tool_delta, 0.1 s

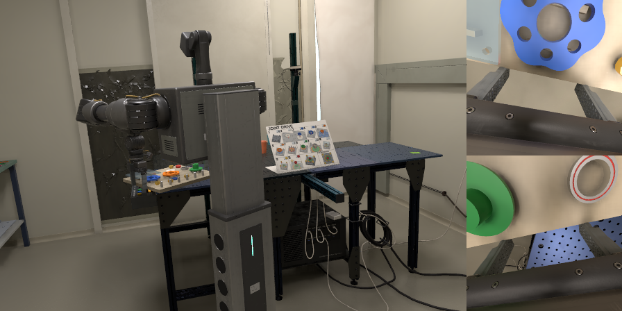R -215 477 1995, 2 100 1, -67 1 74, 101. L -490 478 1749, -2 100 -1, 67 0 -74, 102. Base. Camera 574, -1 20 98, 100 7 0

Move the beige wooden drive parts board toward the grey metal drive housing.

R520501493499506500501 L520500492501507499500 B509500487
